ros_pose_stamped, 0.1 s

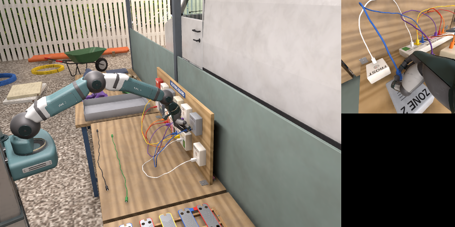R 797 -160 274, 46 -65 -60, 20 73 -65, 2, tips 17 34 106, 19 57 107, 7 45 63. Base. Camera 16 -1228 964, 49 78 -40, 84 -54 -4
pose: {position: {x: 0.7968, y: -0.1605, z: 0.2737}, orientation: {x: 0.004, y: 0.895, z: -0.365, w: 0.258}}
gripper: {position: 0.0024}
thumb: {thumb_x: 0.0173, thumb_y: 0.0337, thumb_z: 0.1063}
index: {index_x: 0.0185, index_y: 0.0574, index_z: 0.1068}
middle: {middle_x: 0.0067, middle_y: 0.0449, middle_z: 0.0626}
base: {forward: 0.0000, left: 0.0000, turn_left: 0.000}

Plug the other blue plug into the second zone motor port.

pose: {position: {x: 0.8000, y: -0.1605, z: 0.2726}, orientation: {x: 0.004, y: 0.894, z: -0.365, w: 0.259}}
gripper: {position: 0.0000}
thumb: {thumb_x: 0.0174, thumb_y: 0.0377, thumb_z: 0.1054}
index: {index_x: 0.0190, index_y: 0.0520, index_z: 0.1038}
middle: {middle_x: 0.0067, middle_y: 0.0447, middle_z: 0.0632}
